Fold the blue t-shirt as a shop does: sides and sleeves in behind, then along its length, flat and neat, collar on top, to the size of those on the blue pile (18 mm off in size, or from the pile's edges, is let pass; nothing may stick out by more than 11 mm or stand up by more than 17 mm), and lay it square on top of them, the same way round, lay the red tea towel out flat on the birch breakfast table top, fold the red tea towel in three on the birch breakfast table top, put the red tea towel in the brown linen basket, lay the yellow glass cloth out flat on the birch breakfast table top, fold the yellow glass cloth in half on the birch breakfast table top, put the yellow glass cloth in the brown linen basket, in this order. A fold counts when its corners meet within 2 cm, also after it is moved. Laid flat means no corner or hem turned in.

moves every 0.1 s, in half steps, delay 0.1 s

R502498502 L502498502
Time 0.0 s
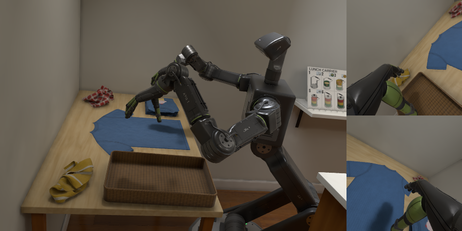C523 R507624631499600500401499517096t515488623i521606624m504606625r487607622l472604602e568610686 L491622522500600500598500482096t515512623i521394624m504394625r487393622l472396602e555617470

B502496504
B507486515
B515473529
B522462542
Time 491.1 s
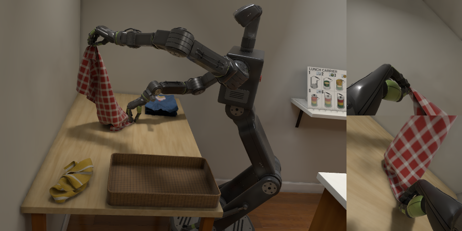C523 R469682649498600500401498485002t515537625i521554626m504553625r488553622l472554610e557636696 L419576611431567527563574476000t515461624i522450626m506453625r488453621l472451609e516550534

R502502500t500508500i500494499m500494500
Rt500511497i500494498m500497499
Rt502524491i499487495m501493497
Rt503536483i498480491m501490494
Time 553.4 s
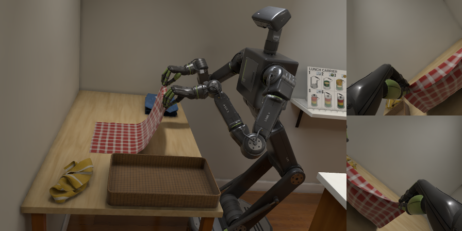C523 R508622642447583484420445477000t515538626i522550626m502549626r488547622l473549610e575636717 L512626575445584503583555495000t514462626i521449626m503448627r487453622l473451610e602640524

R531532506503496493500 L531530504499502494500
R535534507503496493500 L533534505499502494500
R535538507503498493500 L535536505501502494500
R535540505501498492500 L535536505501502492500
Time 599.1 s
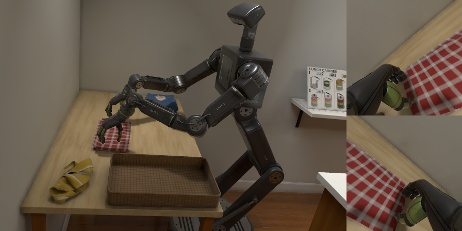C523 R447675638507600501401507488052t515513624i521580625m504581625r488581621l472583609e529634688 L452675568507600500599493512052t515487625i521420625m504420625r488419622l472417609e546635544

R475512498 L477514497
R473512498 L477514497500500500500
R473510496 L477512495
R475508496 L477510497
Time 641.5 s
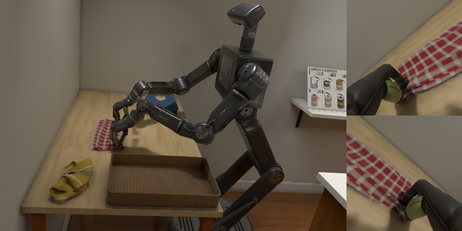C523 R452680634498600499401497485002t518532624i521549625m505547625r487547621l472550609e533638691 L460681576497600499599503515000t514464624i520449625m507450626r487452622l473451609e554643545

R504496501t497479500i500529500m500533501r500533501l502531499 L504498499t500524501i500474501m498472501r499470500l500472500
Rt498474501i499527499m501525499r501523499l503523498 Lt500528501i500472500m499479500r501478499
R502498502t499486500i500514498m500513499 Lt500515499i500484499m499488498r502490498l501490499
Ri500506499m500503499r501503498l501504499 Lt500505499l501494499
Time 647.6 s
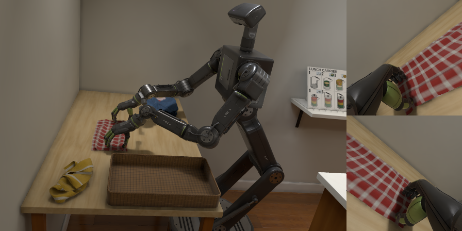C523 R454680636486599498402486488053t515514625i521581625m504582625r488582621l473584609e539642695 L459682571486599498598514512054t514487624i521419625m504419625r488418621l472416609e559645541

R515504504 L516506502
R517504504t501495500 L518506501
R515504504 L518506501t502505501
R514504502t501494500 L518504501t501506501
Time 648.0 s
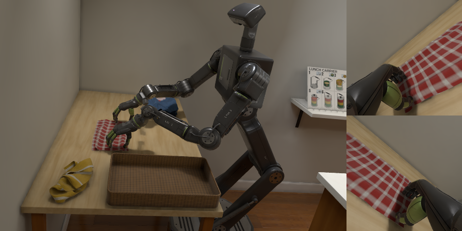C523 R456681636486599498402486488052t515515624i521581625m504582625r488582621l473584609e540642696 L462682571486599498598514512051t515484624i521419625m504419625r488418621l472416609e561646540

R516504502 L518504501t501507501
R516504502t500494500e506500511 L518506501t501507500e511502490
R517504504 L520506501t500507500
R515504504 L518506499t500507500
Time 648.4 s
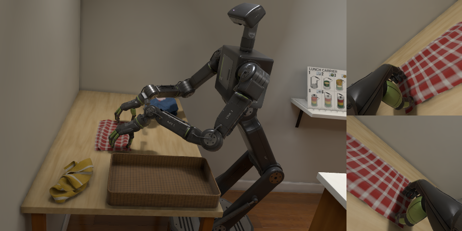C523 R459681636486599498402486488054t515513624i521581625m504582625r488582621l473584609e542642697 L465682572486599498598515512052t516485625i521419625m504419625r488418621l472416609e563647539

R512504502 L516506502t500507500
R510504503 L514506500
R510504503 L512506500t500507500
Lt499506500
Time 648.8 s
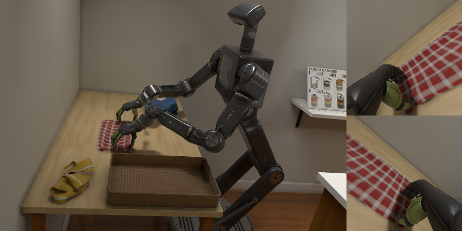C523 R461681637486599498402486488054t515512624i521581625m504582625r488582621l473584609e542643699 L467682572486599499598514512054t516487625i521419625m504419625r488418621l472416609e565647538

Lt499506500
L506506499
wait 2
R508504501 L510506499t499505500
R514504502 L514506500
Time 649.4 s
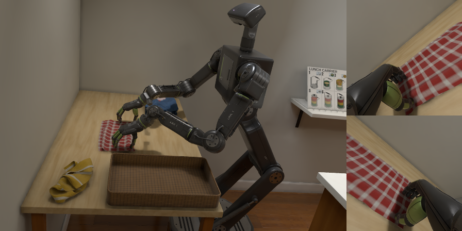C523 R461681637486599498402486488054t515512624i521581625m504582625r488582621l473584609e543643699 L468682572486599499598514512055t515489624i521419625m504419625r488418621l472416609e565648538

R521504503 L522506501t499504500
R525504504 L529506502
R531504504 L533506501
R535504505 L535506503
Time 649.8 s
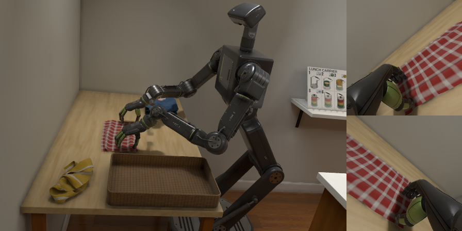C523 R465681637486599498402486488055t515512624i521581625m504582625r488582621l473584609e545644700 L472682572486599499598514512055t514488624i521419625m504419625r488418621l472416609e568649537

R537502505 L537506503
R535502505 L539506504t501504500
R535504505t499496500 L539506504
R535504507 L539506502
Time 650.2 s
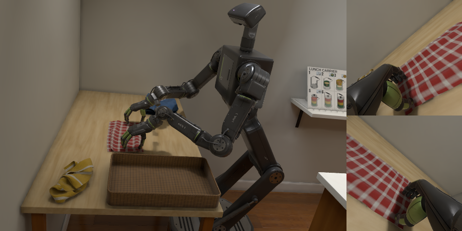C523 R471681638486599498402486488055t515511624i521581625m504582625r488582621l473584609e549645703 L478682573486599499598514512055t514488624i521419625m504419625r488418621l472416609e573650536

R537502507t499497500 L537506503
R537502505 L537506505
R535502505 L539506504
R535502505t501497501 L539506504
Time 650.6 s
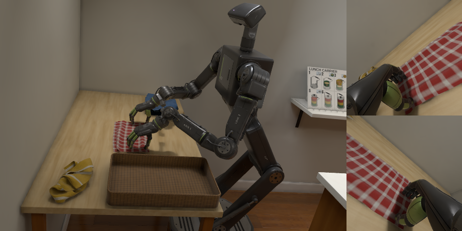C523 R478681639486599498402486488055t514511624i521581625m504582625r488582621l473584609e553646706 L485682574486599499598514512054t515487624i521419625m504419625r488418621l472416609e578652534

R537502505t501498501 L539506504
R537502505e516500516 L539504504
R535504505 L539504502
R535504505 L537506503e525500488
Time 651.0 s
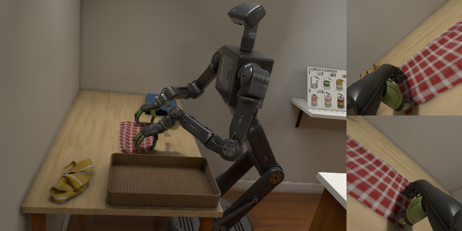C523 R485681639486599498402486488054t515512625i521581625m504582625r488582621l473584609e557647709 L492682575486599499598514512054t515488624i521419625m504419625r488418621l472416609e584653533

R537502505t500497499 L537504505
R537502505 L539504504
R537502505 L539504504
R537502505 L537504503t501505501
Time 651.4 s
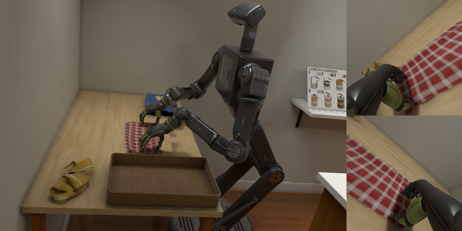C523 R493681640486599498402486488054t515512624i521581625m504582625r488582621l473584609e561647711 L500682576486599499598514512054t515488624i521419625m504419625r488418621l472416609e589653531

R535502505 L537504503
R535500505 L537504505
R535500505 L537506505
R533500503 L535506503
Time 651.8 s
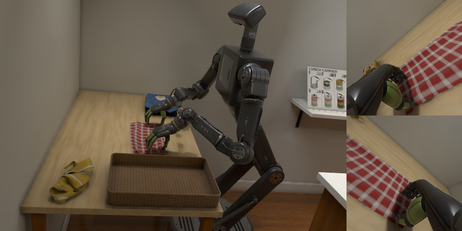C523 R499681641486599498402486488055t515512624i521581625m504582625r488582621l473584609e565647713 L506681576486599499598514512055t515488625i521419625m504419625r488418621l472416609e594653530

R527502504 L531506504
R523500503 L527506502
R516500502t500498501 L520506501t500505499
R512500500 L514506500
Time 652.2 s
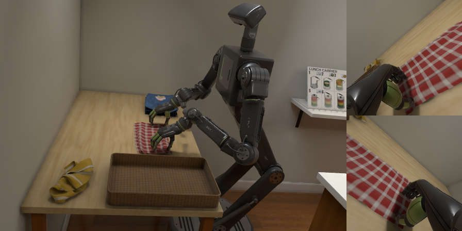C523 R505681642486599498402486488055t515512624i521581625m504582625r488582621l473584609e569647715 L513681577486599499598514512054t515488625i521419625m504419625r488418621l472416609e599653530

L510506501
Rt500499500
hold
L502504500
hold
R500504500501500496500 L502504500499500496500
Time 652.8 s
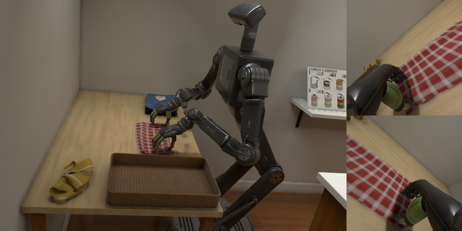C523 R506681642486599498402486488055t515512625i521581625m504582625r488582621l473584609e570647715 L514682577486599499598514512055t515488624i521419625m504419625r488418621l472416609e600653530

R500504500501500492500 L502506500501500490500t500504501
R498506500501500490500e484496498 L500508500502500486500
R498508500502500488500 L500508500502500484500
R500508500502500488500t501498500 L500508500502500486500
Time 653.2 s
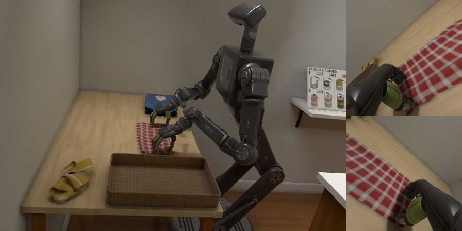C523 R506681642490600499401490488054t515512625i521581625m504582625r488582621l473584609e568647715 L514682577491600499599509512055t515489624i521419625m504419625r488418621l472416609e598653530

R500506500501500490500 L500506500501500490500
Lt501503500
Lt501498500i500502500m500501500r500506500l500506500
Lt501491499i500504499m500502500
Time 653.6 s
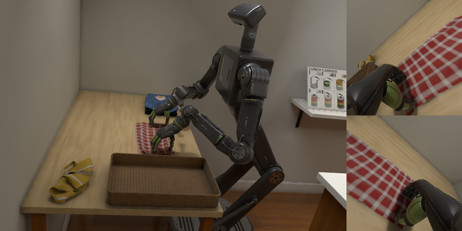C523 R506682642498600499401498488054t515512624i521581625m504582625r488582621l473584609e565647714 L514683578500600500599500512056t515490625i521419625m504419625r488418621l472416609e595654531

Lt501485498i500507499m500503500
R502504500t500499500 Lt501484498i500508499m500504500r500503500l500503500
Lt500493499i500505500m500504500r500504500l500504500
Lt500499500m500505500r500505500l500505500 B493498500
